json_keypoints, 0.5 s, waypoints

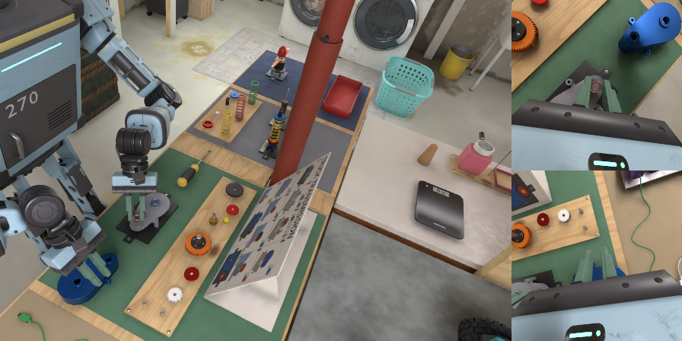R 491 -276 118, 51 -2 -86, -6 -100 -1, 16. L 431 -74 63, 28 -44 -85, -85 -53 -1, 20. Base. Camera 841 -521 884, -17 68 -71, 91 39 16
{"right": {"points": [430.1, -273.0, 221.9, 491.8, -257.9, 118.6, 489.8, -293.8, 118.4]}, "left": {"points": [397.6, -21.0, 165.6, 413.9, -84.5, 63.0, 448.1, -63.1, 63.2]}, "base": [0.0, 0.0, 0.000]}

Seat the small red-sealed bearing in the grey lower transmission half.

{"right": {"points": [430.2, -272.9, 222.0, 491.9, -257.7, 118.6, 489.9, -293.7, 118.4]}, "left": {"points": [397.6, -21.6, 162.1, 419.2, -82.0, 59.7, 443.6, -66.6, 59.8]}, "base": [0.2, 0.2, 0.000]}
